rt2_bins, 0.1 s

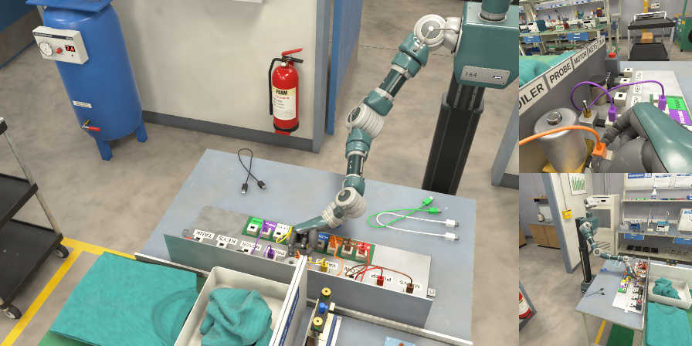R 724 -409 849, 68 -7 -73, -4 -100 6, 3, tips 18 35 123, 17 61 125, 7 45 63, -10 43 56, -22 42 51. Base. Camera 1567 -176 2003, -68 -27 -68, -32 94 -5

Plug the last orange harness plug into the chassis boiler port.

0 129 128 133 128 128 128 255 128 128 128 128 128 128 128 128 128 128 128 128 128 128 128 128 128 128
